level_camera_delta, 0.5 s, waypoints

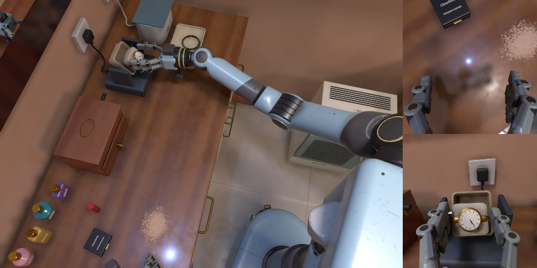R -217 877 671, -98 12 16, 16 5 99, 64. L -185 960 -2, -25 90 35, 79 -2 61, 104. Camera 1017, 0 92 40, 100 0 0

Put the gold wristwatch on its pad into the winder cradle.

R482515504499500501492 L500500500
